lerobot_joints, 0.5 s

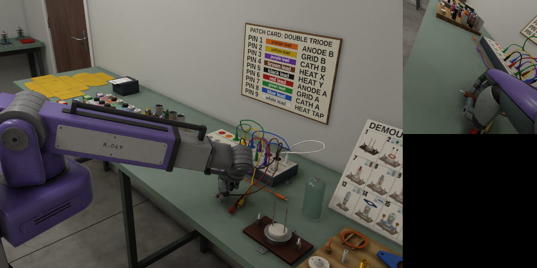R joints 40 74 70 36 -77 -88, 505 -245 8, -12 6 -99, 75 66 -5, 0, tips 17 37 103, 19 59 104, 7 32 70, -8 28 65, -17 31 57. Torso joints 714. Base. Camera -298 -803 708, 70 56 -43, 63 -78 1
{"j1.pos": 40.2, "j2.pos": 73.9, "j3.pos": 69.9, "j4.pos": 35.6, "j5.pos": -77.3, "j6.pos": -88.0, "grip.pos": 0, "thumb_x.pos": 17.4, "thumb_y.pos": 37.2, "thumb_z.pos": 103.4, "index_x.pos": 18.8, "index_y.pos": 58.9, "index_z.pos": 103.6, "middle_x.pos": 7.0, "middle_y.pos": 32.1, "middle_z.pos": 70.1, "ring_x.pos": -7.8, "ring_y.pos": 28.4, "ring_z.pos": 64.8, "little_x.pos": -16.9, "little_y.pos": 30.9, "little_z.pos": 56.6, "t1.pos": 714.1, "forward.pos": 0.0, "left.pos": 0.0, "turn_left.pos": 0.0}

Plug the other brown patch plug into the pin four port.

{"j1.pos": 40.1, "j2.pos": 75.7, "j3.pos": 64.9, "j4.pos": 35.4, "j5.pos": -78.8, "j6.pos": -86.9, "grip.pos": 0, "thumb_x.pos": 18.0, "thumb_y.pos": 42.3, "thumb_z.pos": 100.9, "index_x.pos": 19.3, "index_y.pos": 54.1, "index_z.pos": 101.4, "middle_x.pos": 6.9, "middle_y.pos": 32.2, "middle_z.pos": 70.1, "ring_x.pos": -7.9, "ring_y.pos": 28.5, "ring_z.pos": 63.6, "little_x.pos": -16.5, "little_y.pos": 30.6, "little_z.pos": 57.5, "t1.pos": 714.1, "forward.pos": 0.0, "left.pos": 0.0, "turn_left.pos": 0.0}
